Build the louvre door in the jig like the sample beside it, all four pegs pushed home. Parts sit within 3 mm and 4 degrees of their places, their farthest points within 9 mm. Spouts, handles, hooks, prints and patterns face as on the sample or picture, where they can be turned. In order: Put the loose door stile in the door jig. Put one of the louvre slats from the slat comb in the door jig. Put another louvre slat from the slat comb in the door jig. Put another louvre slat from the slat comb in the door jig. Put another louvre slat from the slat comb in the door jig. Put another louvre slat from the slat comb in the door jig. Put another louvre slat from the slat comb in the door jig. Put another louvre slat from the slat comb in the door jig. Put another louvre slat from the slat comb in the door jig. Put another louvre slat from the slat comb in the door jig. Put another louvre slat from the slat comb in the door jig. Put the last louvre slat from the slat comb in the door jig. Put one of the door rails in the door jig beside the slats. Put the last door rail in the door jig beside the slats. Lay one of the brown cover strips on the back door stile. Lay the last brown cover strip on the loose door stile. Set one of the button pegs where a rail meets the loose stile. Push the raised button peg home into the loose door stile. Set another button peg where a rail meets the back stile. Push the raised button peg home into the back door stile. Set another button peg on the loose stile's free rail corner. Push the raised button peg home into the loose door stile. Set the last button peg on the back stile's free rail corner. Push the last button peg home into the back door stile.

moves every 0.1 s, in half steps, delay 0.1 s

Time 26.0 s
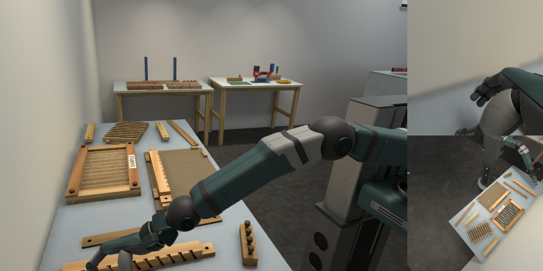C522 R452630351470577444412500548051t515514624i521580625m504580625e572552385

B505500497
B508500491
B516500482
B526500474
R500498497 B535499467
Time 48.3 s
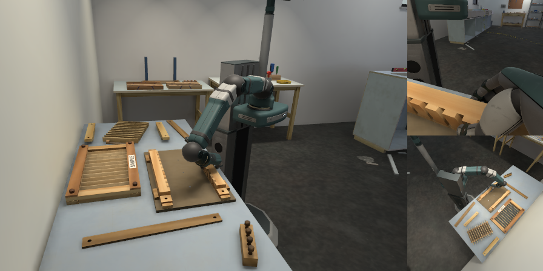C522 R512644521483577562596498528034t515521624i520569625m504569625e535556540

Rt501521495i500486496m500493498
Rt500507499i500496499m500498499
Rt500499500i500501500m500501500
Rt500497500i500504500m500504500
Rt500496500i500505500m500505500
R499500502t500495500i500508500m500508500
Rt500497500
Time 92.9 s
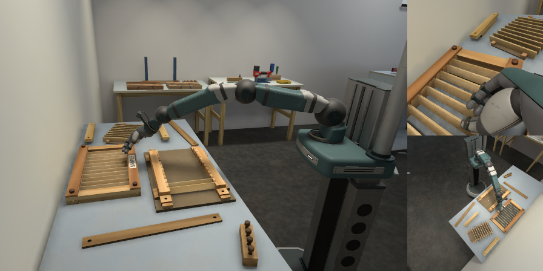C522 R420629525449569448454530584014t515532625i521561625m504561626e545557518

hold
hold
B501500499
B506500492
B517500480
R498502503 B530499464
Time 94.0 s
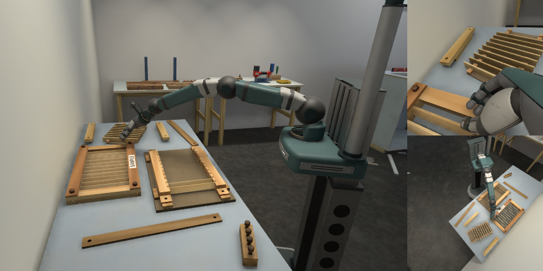C522 R402629580438569462476530592014t515532625i521561625m504561626e521557544

B564495424
B560496428
B554497438
B545497446
R501498498 B535498457
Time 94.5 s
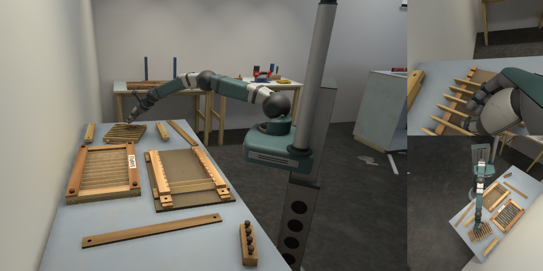C522 R397630635431569476497530595014t515532625i521561625m504561626e504557575

B523499473
R501496496 B511499490
R499496494
hold
hold
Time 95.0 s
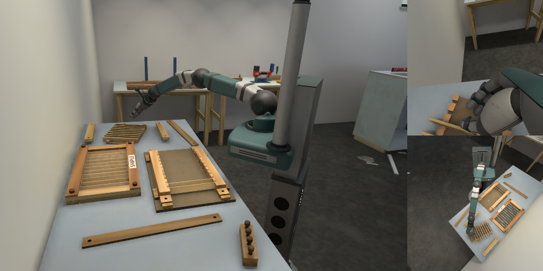C522 R398629650430569481503530595014t515532625i521561625m504561626e501557581

hold
hold
hold
R498512496
R496524489500498500500
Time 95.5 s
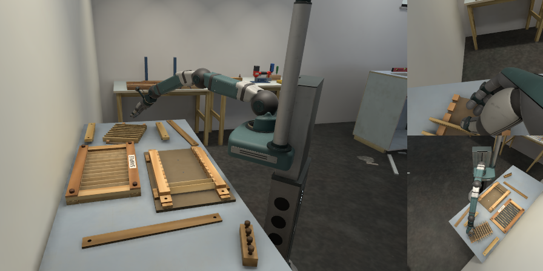C522 R398629651430569481504530595014t515532625i521561625m504561626e501557581

R494540485
R495546486
R496542492
R500528497
R500514497
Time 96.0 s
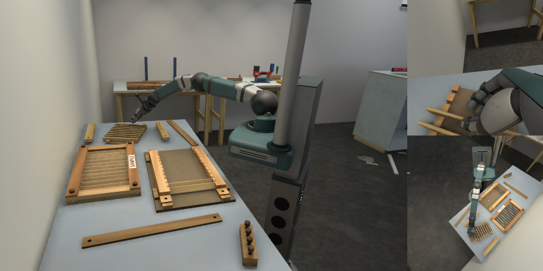C522 R397639648430569480503530595014t515532625i521561625m504561626e500563581

R501504498500500500500
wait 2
R500500500
R500502500
R500512500
R500522500
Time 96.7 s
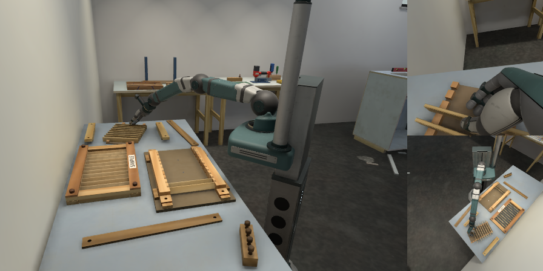C522 R397641648430569480502530595014t515532625i521561625m504561626e500564581

R500524500
R500520500
R500512500
R500506500
Rm500501500
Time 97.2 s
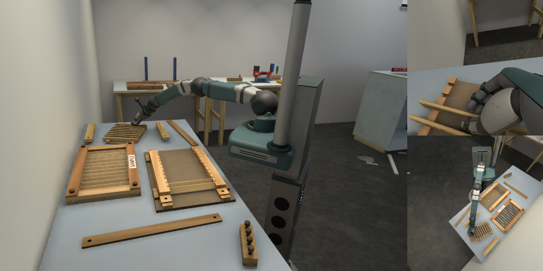C522 R397645648430568480502530595014t515532625i521561625m504560625e500568581

hold
Rt500507500i500495500m500496501
Rm500496501
Rt500507500i500494500m500496501
Rt500502499i500494500m500499500
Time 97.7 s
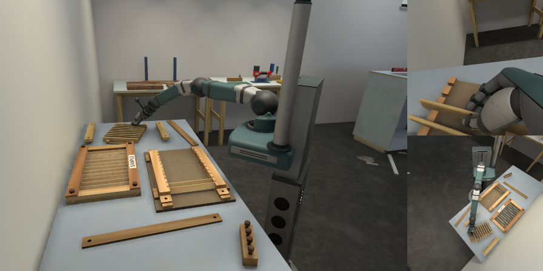C522 R397645648430568480502530595005t515537625i521556626m504556626e500568581

Ri500494500
Rt501507498i500498499m500498499
Rt501512497i500497498m500497499
Rt502516495i499495496m500496498
R498500499i499494497
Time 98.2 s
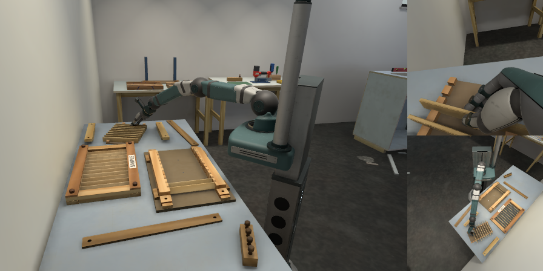C522 R397645648430569480502530595002t515538625i521554625m504556626e500568581

R499490502t501513496m500495498
R500474503
R500452503t502512497
R502436501t502509497i500495498m500495498
R511432486
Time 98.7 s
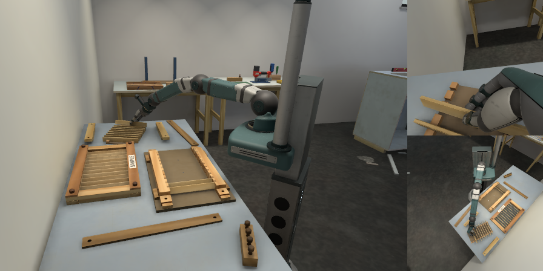C522 R397637648430569480503530595002t515539625i521555625m504556626e500561581

R523438467497502500500t501509497
R540460437492504501500t500509497i499493498
R554484418489506502500t500510497m501496498
R562498409489506502500t500511496i499492497
R561502406489504502500t501512496i500491497m501495498
